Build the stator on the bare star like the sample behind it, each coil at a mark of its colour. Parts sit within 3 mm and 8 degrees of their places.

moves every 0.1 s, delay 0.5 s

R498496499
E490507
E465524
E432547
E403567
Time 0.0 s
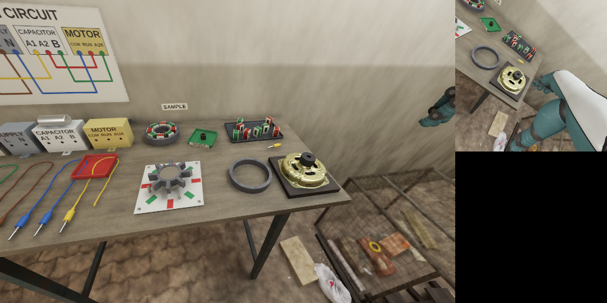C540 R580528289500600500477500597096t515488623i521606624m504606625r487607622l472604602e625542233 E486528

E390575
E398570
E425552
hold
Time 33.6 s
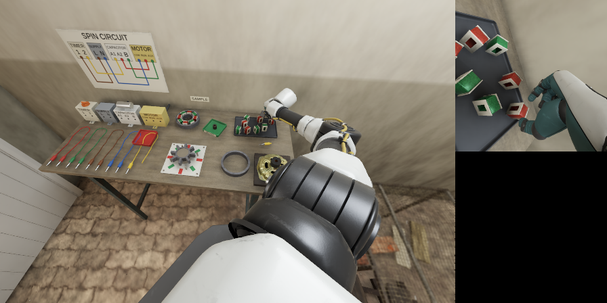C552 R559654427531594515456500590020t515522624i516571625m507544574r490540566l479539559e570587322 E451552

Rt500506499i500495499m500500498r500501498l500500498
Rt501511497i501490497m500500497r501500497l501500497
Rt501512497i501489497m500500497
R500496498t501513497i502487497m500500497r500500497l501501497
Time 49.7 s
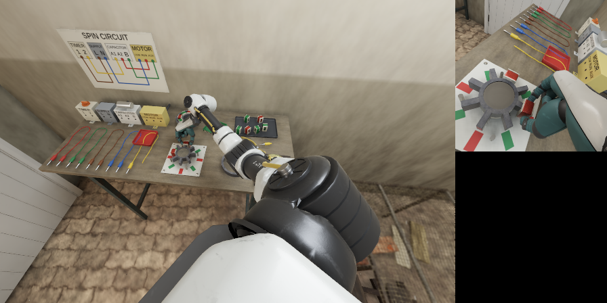C552 R449656382498597477401500510016t514525624i515568625m506545563r490543556l478542551e511607323 E451552

R502500512m500500503r500500502l500500502
R502501514t500504500i500491500m500500502r500500502l500499502
R501501508
Rt500504500i500495500
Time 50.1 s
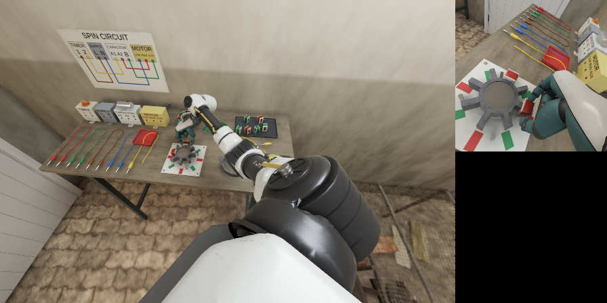C552 R449656382498597477401500510018t515524624i515570625m506544569r490541561l478540555e511607323 E451552

Rt500503500i500498500
R500498495t500503500i500499500
R500498492t500503500
R499498490t500499500
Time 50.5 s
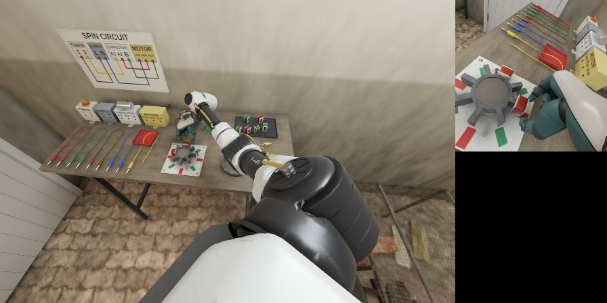C552 R450657386498597477401500510017t515524624i515568625m507543573r490540565l479540559e508603326 E451552

R499498491t501504499i501495499m500500499r500500499l500500499
R500498493t501509498i502490497m500500497r500500497l501500498
Rt501513497i502487496l501501497
R504493501500501500500t501508497i501493497l501500498
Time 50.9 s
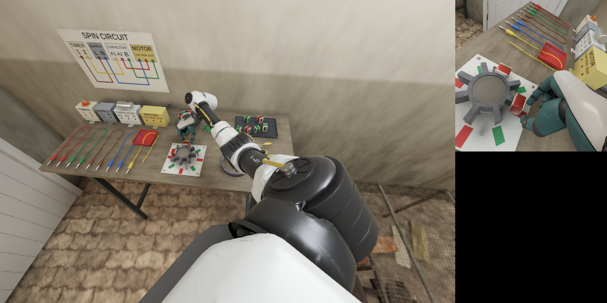C552 R450658387498597477401500510009t515529624i515562625m507543574r490540566l478539559e508603326 E451552

R510483507500504500500t500496500i500503500m500500501r500500501l500500501
R522481514499511500500t499485502i498515502m500500502r500500502
R537487519499521500500t499484503i498518503m500500502l500500502
R545495520499527501500m500500502r500500502l500500502
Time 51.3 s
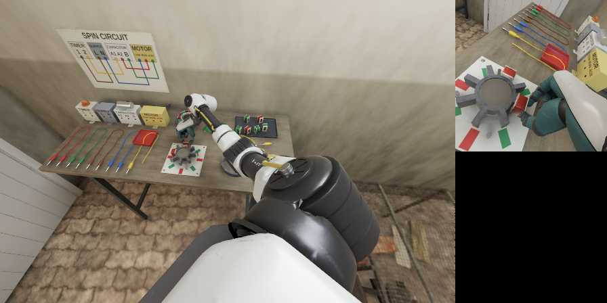C552 R449658384498597477401500510002t516533623i517557624m507543573r490540565l479539558e510606324 E451552

R544497518499529501500l500500501
R540498516498529501500
R535499514498528501500t500499500
R532500512499527501500
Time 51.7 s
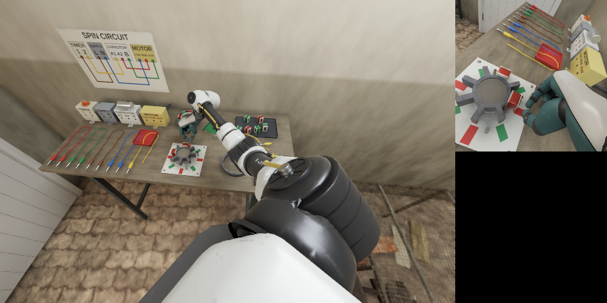C552 R454653387496597477402501518003t516534622i516559624m507543572r490540565l479539558e515606325 E451552

R529499511499525501500
R527499510499524501500
R526499510500523502500
R525499509500522502500
